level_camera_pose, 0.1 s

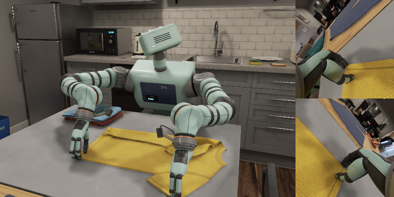R -227 427 780, 1 100 0, -30 0 -95, 28, tips 12 19 105, 18 59 105, 3 60 105. L 75 429 574, 0 100 0, 22 0 98, 29, tips 13 -19 104, 17 -60 105, 3 -61 105. Base. Camera 1242, 0 28 96, 100 0 0
R443607445501600500470500405028t500500500i500500500m500500500 L519607393500600500522500598029t500500500i500500500m500500500 B500500500

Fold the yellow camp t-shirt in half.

L519608393500600500522500598030t499502500
